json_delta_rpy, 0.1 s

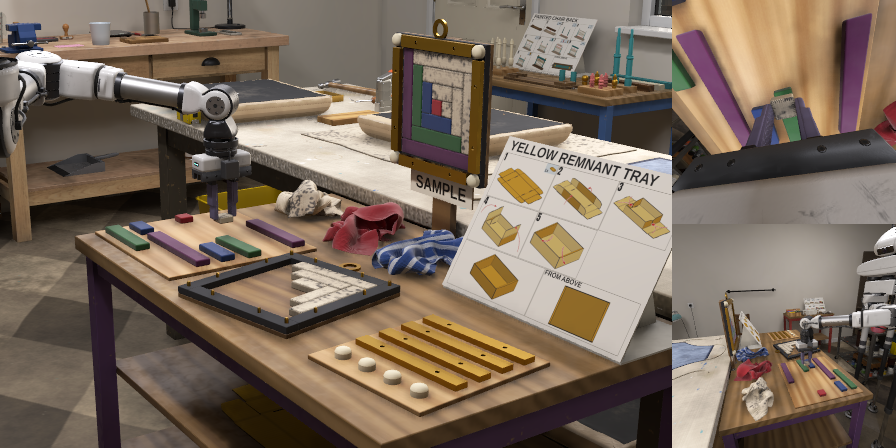R 729 83 75, 0 0 -100, 100 1 0, 31. Base. Camera -234 -1726 642, 54 79 -28, 83 -56 0

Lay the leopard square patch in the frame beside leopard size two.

{"arm": {"position": {"x": -2.4, "y": -22.8, "z": 5.5}, "rotation": {"roll": 0.1, "pitch": 0.0, "yaw": 0.6}, "grip": 0.00}}
